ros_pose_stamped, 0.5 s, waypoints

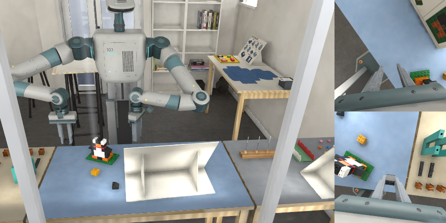R 411 -301 113, 0 0 -100, -5 -100 0, 31. L 364 75 86, 0 0 -100, 90 -44 0, 49. Base. Camera 1714 17 934, -88 15 -45, 15 99 3
right_pose: {position: {x: 0.4110, y: -0.3009, z: 0.1132}, orientation: {x: -1.000, y: 0.025, z: -0.001, w: 0.002}}
right_gripper: {position: 0.0309}
left_pose: {position: {x: 0.3640, y: 0.0752, z: 0.0864}, orientation: {x: 0.850, y: 0.527, z: -0.001, w: 0.002}}
left_gripper: {position: 0.0492}
base: {forward: 0.0000, left: 0.0000, turn_left: 0.000}

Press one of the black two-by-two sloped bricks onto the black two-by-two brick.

right_pose: {position: {x: 0.4447, y: -0.2593, z: 0.1704}, orientation: {x: -0.942, y: 0.337, z: 0.002, w: 0.001}}
right_gripper: {position: 0.0209}
left_pose: {position: {x: 0.3641, y: 0.0752, z: 0.0862}, orientation: {x: 0.850, y: 0.527, z: -0.001, w: 0.002}}
base: {forward: 0.0001, left: 0.0001, turn_left: 0.000}
